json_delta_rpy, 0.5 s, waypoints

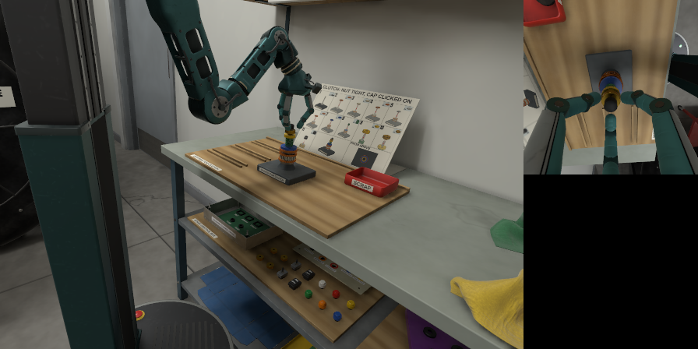R 436 168 181, 0 0 -100, -100 9 0, 36, tips 0 -26 152, 23 13 153, -23 13 153. Base. Camera 153 -738 398, 20 90 -38, 98 -19 6

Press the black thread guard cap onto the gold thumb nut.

{"arm": {"position": {"x": 0.1, "y": 0.0, "z": 18.6}, "grip": 0.16, "thumb": {"thumb_x": 0.0, "thumb_y": 6.2, "thumb_z": 0.0}, "index": {"index_x": -6.2, "index_y": -3.7, "index_z": 0.1}, "middle": {"middle_x": 6.1, "middle_y": -3.6, "middle_z": 0.0}}}
